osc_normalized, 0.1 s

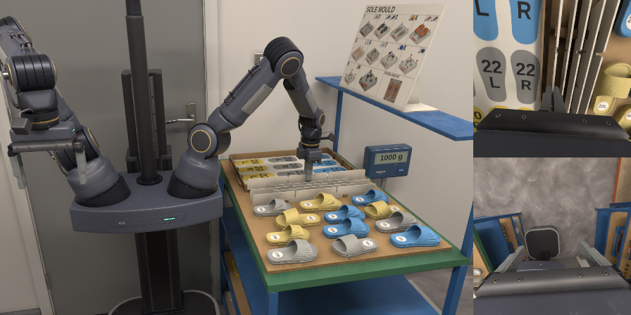R 412 -169 306, 0 0 -100, 0 -100 0, 110. L -11 569 66, -1 0 -100, 100 1 -1, 2. Base. Camera 1205 80 642, -92 17 -36, 18 98 0

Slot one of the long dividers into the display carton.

[0.000, 0.000, 0.000, 0.000, 0.000, 0.000, -1.00, -0.087, -0.001, 0.067, 0.000, 0.000, 0.000, 0.95, 0.000, -0.001, 0.001]
